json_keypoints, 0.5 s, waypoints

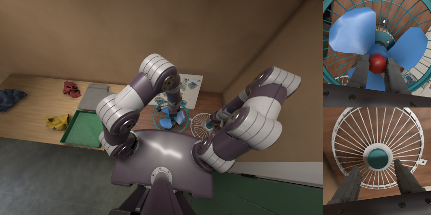R 302 -331 114, -1 0 -100, -1 100 0, 63. L 312 -23 160, 0 0 -100, 98 17 0, 31. Base. Camera 5 6 871, 45 6 -89, 13 -99 0
{"right": {"points": [303.2, -331.6, 234.3, 302.7, -372.8, 114.2, 302.0, -289.8, 114.4]}, "left": {"points": [312.5, -23.3, 280.0, 337.4, -18.9, 159.9, 287.1, -27.8, 160.0]}, "base": [0.0, 0.0, 0.000]}

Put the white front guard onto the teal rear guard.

{"right": {"points": [302.5, -332.5, 234.1, 302.4, -373.6, 113.9, 302.0, -290.6, 114.2]}, "left": {"points": [312.6, -23.1, 281.4, 342.9, -19.0, 161.3, 281.4, -26.6, 161.5]}, "base": [0.5, 0.2, 0.000]}
